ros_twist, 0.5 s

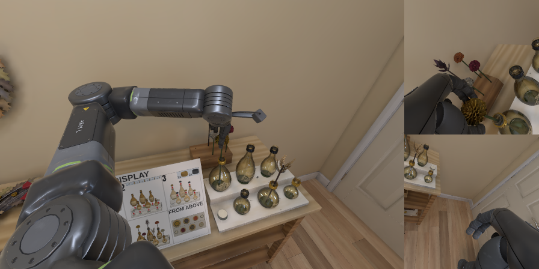R 346 -398 1265, 0 0 -100, 90 43 0, 43, tips 15 18 124, 24 76 126, 7 76 125, -10 40 66, -21 39 60. L 439 321 1125, 2 5 -100, -87 -49 -4, 39, tips 15 -19 125, 24 -74 126, 6 -74 125, -10 -40 65, -21 -39 59. Base. Head 43 37. Camera 54 59 1495, 58 55 -60, 68 -73 0

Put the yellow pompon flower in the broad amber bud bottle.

right_twist: {linear: {x: 0.000, y: 0.000, z: 0.000}, angular: {x: 0.00, y: 0.00, z: 0.00}}
right_gripper: {position: 0.043}
right_thumb: {thumb_x: 0.000, thumb_y: 0.000, thumb_z: 0.000}
right_index: {index_x: 0.000, index_y: 0.000, index_z: 0.000}
right_middle: {middle_x: 0.000, middle_y: 0.000, middle_z: 0.000}
right_ring: {ring_x: 0.000, ring_y: 0.000, ring_z: 0.000}
right_little: {little_x: 0.000, little_y: 0.000, little_z: 0.000}
left_twist: {linear: {x: 0.010, y: 0.000, z: -0.003}, angular: {x: 0.01, y: 0.03, z: 0.00}}
left_gripper: {position: 0.036}
left_thumb: {thumb_x: 0.000, thumb_y: 0.000, thumb_z: 0.000}
left_index: {index_x: 0.000, index_y: 0.000, index_z: 0.000}
left_middle: {middle_x: 0.000, middle_y: 0.000, middle_z: 0.000}
left_ring: {ring_x: 0.000, ring_y: 0.000, ring_z: 0.000}
left_little: {little_x: 0.000, little_y: 0.000, little_z: 0.000}
cmd_vel: {linear: {x: 0.000, y: 0.000}, angular: {z: 0.000}}
head: {pan: 0.00, tilt: 0.00}
